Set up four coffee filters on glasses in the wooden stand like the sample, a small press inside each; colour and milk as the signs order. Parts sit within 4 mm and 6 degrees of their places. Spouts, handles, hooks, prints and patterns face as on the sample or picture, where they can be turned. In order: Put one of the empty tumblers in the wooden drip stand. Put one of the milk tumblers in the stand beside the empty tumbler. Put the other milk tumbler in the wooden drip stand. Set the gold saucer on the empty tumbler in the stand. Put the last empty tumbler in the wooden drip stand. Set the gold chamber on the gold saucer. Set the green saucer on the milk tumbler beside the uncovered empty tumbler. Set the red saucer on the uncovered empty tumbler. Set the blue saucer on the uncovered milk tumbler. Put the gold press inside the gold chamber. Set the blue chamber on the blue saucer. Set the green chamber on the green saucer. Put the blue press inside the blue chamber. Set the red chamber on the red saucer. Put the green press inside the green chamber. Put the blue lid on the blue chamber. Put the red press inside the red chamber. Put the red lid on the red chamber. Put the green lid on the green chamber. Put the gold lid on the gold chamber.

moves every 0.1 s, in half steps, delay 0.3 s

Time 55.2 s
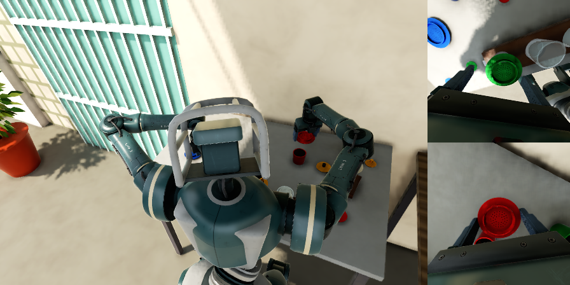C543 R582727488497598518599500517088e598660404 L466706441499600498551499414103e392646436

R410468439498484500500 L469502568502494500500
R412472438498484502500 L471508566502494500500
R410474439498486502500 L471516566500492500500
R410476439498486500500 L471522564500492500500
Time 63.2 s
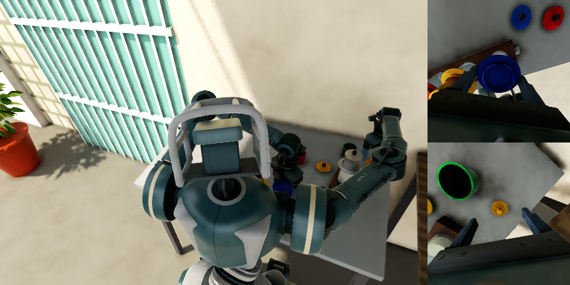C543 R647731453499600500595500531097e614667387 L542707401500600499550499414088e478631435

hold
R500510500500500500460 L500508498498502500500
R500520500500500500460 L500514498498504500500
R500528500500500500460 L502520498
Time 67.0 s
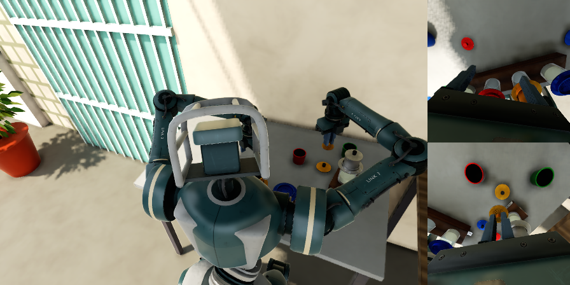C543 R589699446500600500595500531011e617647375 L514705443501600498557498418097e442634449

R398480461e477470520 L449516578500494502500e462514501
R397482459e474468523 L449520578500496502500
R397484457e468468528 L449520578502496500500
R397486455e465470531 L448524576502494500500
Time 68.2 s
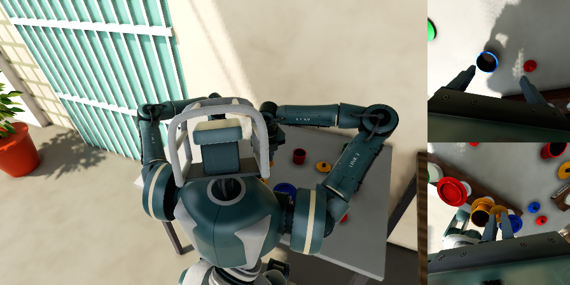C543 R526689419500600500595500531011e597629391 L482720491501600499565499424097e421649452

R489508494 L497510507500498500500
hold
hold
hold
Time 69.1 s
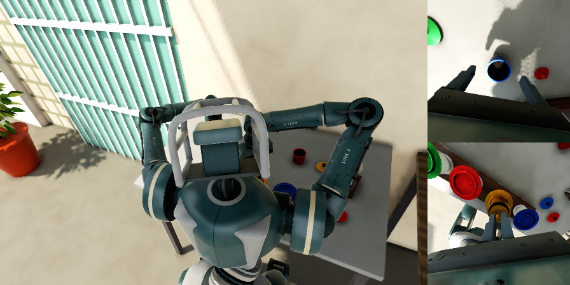C543 R516692413500600499595501531011e589625395 L479725497502600499566498425097e421653453

R500538500 L500528500
R500524500 L500520500
L500510500
R500502500
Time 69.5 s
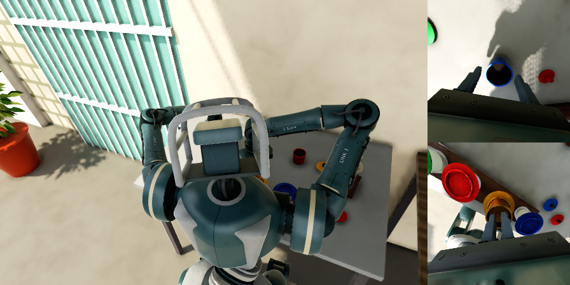C543 R516700413500600498595501531011e589629398 L479731497501600500566500425073e421656453

R500500500
hold
R500500500500500500510 L500500500500500500479
R500500500500500500504
hold
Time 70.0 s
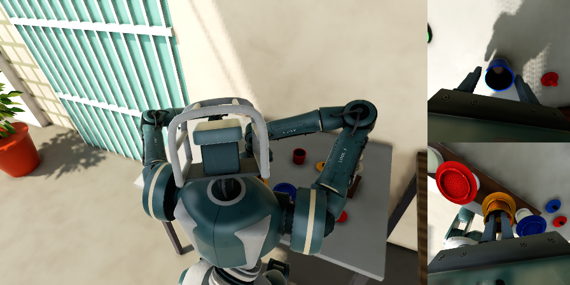C543 R516703413499600499595501531011e588630399 L479734497501600500566500425073e421657454

hold
R500496500 L500498500
R500482500 L504486497
R502464502 L511470492500500500494
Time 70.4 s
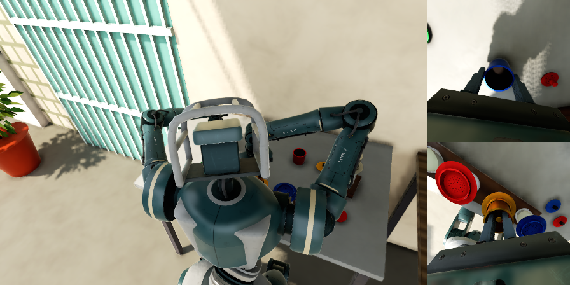C543 R516703413499600499595501531015e588630399 L479734497501600500566500425058e421657454

R517456507 L532458476
R536458518502500502500 L552454459
R562474532 L566454446
R585490544504500501500e561520455 L572454437e534464498
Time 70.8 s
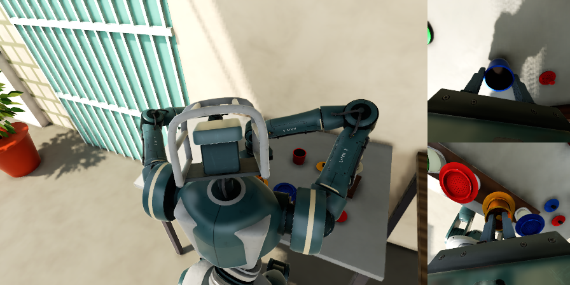C543 R517699413500600499595501531015e589629398 L480731496501600500566500425058e421655453

R600506552504500501500e567530452 L573456432e538462497
R605512553506500501500 L571458431
R605516553 L569460429
R603520553504500499500 L568460425
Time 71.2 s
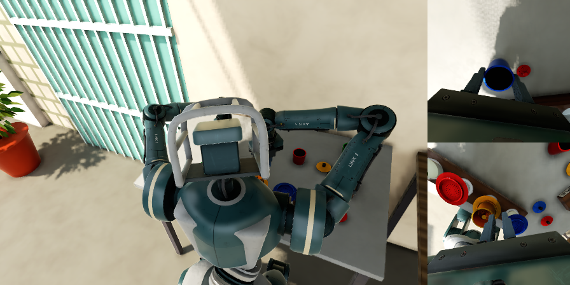C543 R528694419498600500595501531015e599631390 L492722486501600500566500425058e426649453

R603522553504500501500 L566460424
R603524553506500501500 L564462422
R601526554 L561464418
R601528554506500499500e520526476 L559464417
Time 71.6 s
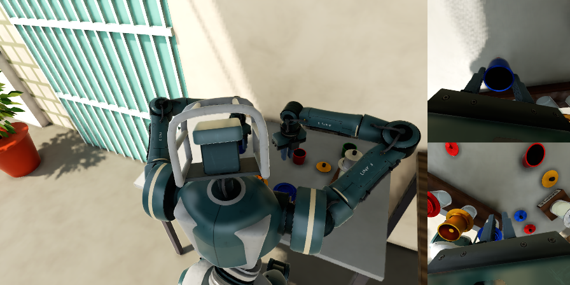C543 R547696428497600503595501531015e611639381 L505714472500600500566500425058e435643452

R600530552506500501500e515522481 L556466415e551466481
R600530552506502501500 L554468413
R600532552504500501500 L551470410
R600534552504500501500 L547472409
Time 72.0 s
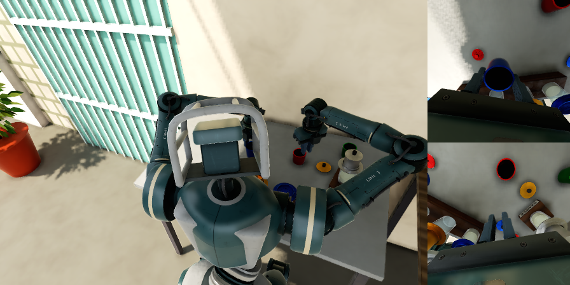C543 R571702441496600507595501531015e616646375 L519705453500600500566500425058e445637450

R598534552506500501500 L545472407
R596536552506500501500 L542476405
R596538552506500501500 L540480404
R594540553 L538484402
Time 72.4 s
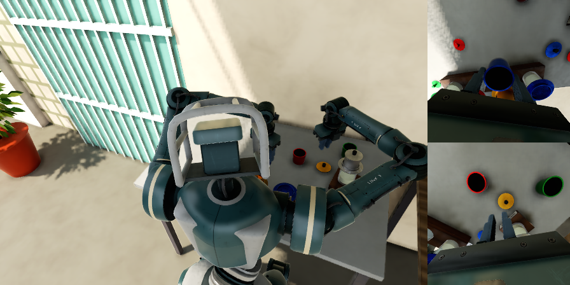C543 R593709451495599510595502531015e618651374 L530699435500600500566500425058e456631445

R590542549506500499500 L534492407
R579542545506500499500 L528502416
R561536536 L518512438
R539526526504500501500 L510518462
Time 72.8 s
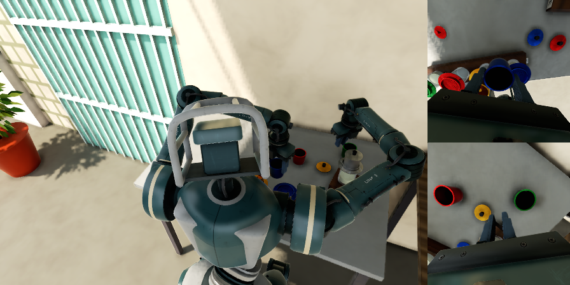C543 R613717461494599513595502530015e617657379 L538694414500600500566500425058e468626438

R517514513 L505514483
hold
hold
L498500502
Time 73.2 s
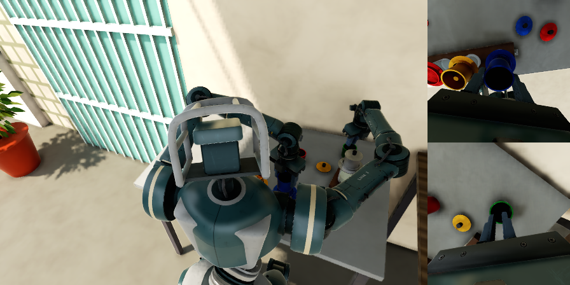C543 R627725468494599516595501531015e614663386 L542696401500600500566500425058e476625432

hold
hold
R498500502500500500540 L500508500
R498502502500500498540 L500518500
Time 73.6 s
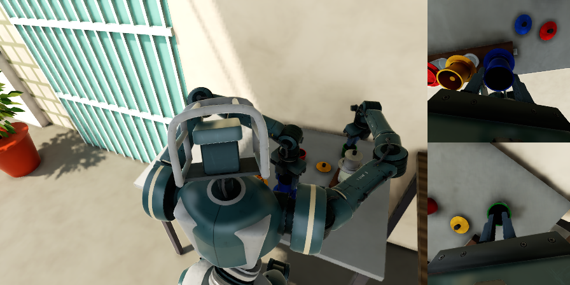C543 R628725469494598517595501530015e614663387 L542697400500600499566499425058e476626432

R498506502500500498540 L500524500500502500500e504502497
R500508502500500500540 L500522500
R500508502498500500539 L500516500
R500508500 L500512500
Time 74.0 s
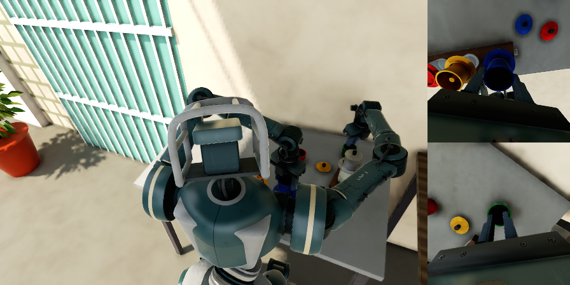C543 R627725469494598517595500530024e613663387 L542699400500600499566499425058e477626433

R498510500
R500512500
R500522500
R500532500 L500502500
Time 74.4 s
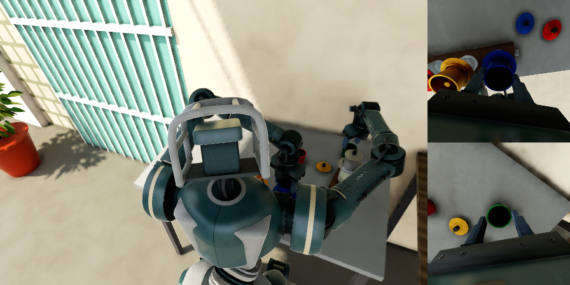C543 R627727470494599516595500530055e613664388 L542702400500600499565499424058e478627432

R500532500
R500524500
R500512500
hold
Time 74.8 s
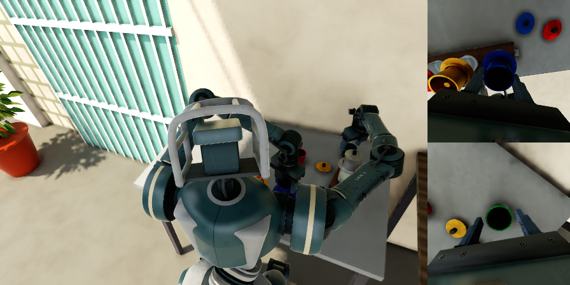C543 R627732469495599516595500530072e613666388 L542703400500600499565499424058e478627432

hold
hold
R500500500500500500480 L500502500500500500510
L500502500500500500509
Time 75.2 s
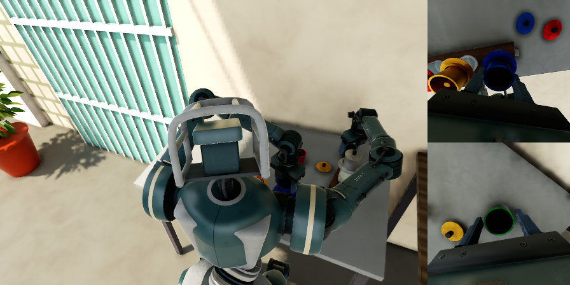C543 R627735469495599516595500530072e613668389 L542703400500600499565499424058e478627432

hold
hold
hold
hold
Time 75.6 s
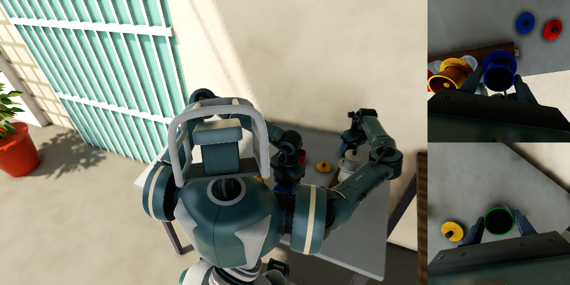C543 R627735469495599516595500530058e613668389 L542703400500600499565499424068e478627432

R498492500500500500494 L500490500
R491476497 L500474500
R470464493e509472484 L492458503
R439456488e514464473 L481450507
R414456485e513464471 L456454518
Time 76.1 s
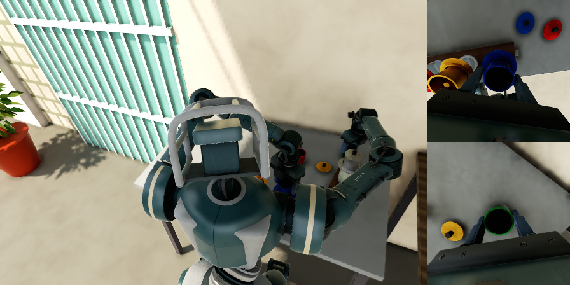C543 R627734469495599516595500530057e613667388 L542702400500600499565499424067e477627432

R401458481e510466476 L430464530
R397460479 L408476540
R395460478 L398486544498500502500
R393464478 L394496545
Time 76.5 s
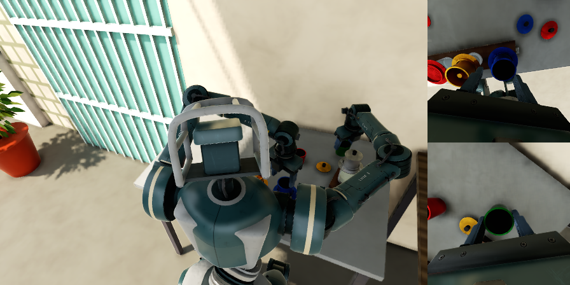C543 R616726467495599516595500530057e615661384 L538693402500600499565499424067e471623433

R393466480 L394502545
R393466480 L394506547498500502500
R393466478e483472517 L394508547
R393468478e477468522 L396512545498498502500
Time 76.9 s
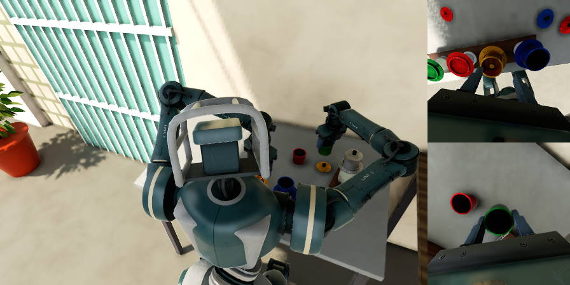C543 R597719463495599516595500530057e616655382 L520690410500600499565499424067e450621440

R393470478e472468527 L396514545
R393470478 L396518545499500504500
R391472478 L396520545
R391472480 L398522544
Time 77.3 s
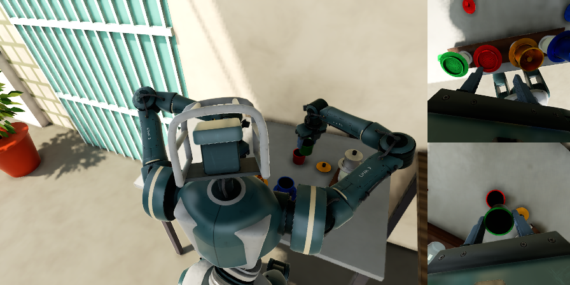C543 R572711459495599516595500530057e612650385 L496691421500600498565499424067e425627443

R391474478 L398524546498500502500e395554457
R391474478 L398528546e402558450
R393476478 L400532544e409562445
R391476478 L400534544500500502500
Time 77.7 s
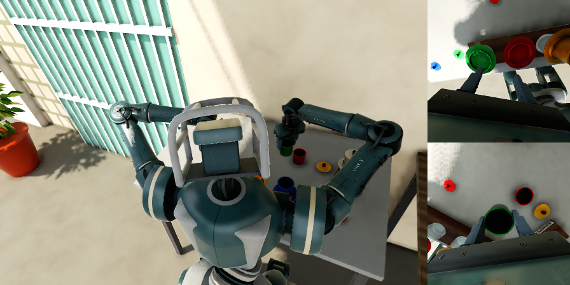C543 R549705455495599516595500530057e605644392 L475696430498600498565499424067e401637439

R391478478 L400536546
R391480478 L400540546499500504500
R391482478e418474531 L402544545
R389484479e413474527 L404548545
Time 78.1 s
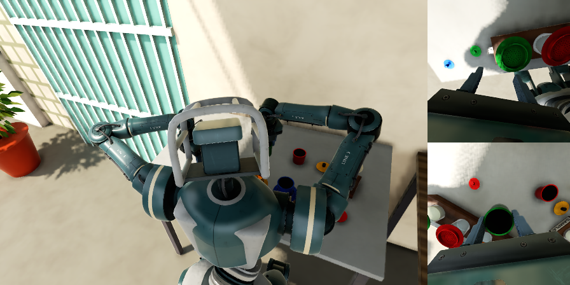C543 R527700450495599515595500530057e593638401 L454702439498600496565499424067e381650428

R389486479 L406550543500500502500
R389490479 L408554542
R389494479 L410560542498500502500
R393500478 L416562541
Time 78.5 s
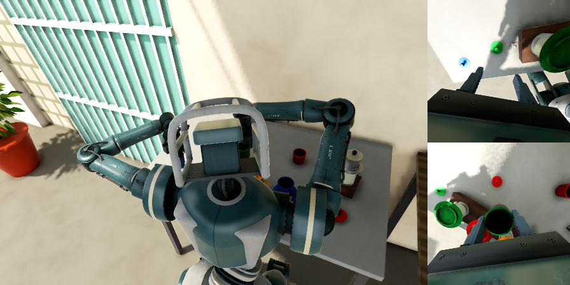C543 R504696446495599515595500530057e575632408 L433711449497600496565499424067e370663415

R399506479 L423562536500500502500
R416512484 L436554529
R439516488 L455542520
R466512494 L474526513
